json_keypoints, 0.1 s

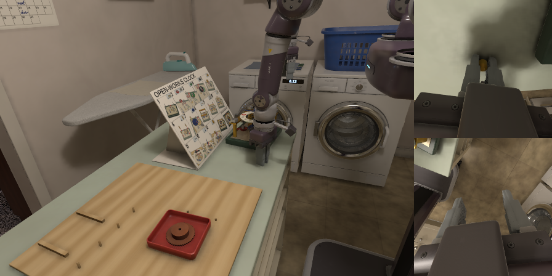R 432 -304 211, 0 0 -100, 60 -80 0, 60. L 408 118 13, 1 0 -100, -26 -97 0, 14. Base. Camera 208 851 478, 44 -78 -44, -88 -46 -6
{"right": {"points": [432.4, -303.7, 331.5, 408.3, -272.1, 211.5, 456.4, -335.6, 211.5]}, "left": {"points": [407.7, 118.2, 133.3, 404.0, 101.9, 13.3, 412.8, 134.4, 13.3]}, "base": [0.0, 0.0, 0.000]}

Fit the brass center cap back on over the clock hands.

{"right": {"points": [432.3, -303.7, 331.5, 408.3, -272.1, 211.5, 456.3, -335.5, 211.5]}, "left": {"points": [407.8, 117.6, 140.3, 405.9, 107.9, 20.3, 411.2, 127.2, 20.3]}, "base": [0.0, -0.1, 0.000]}
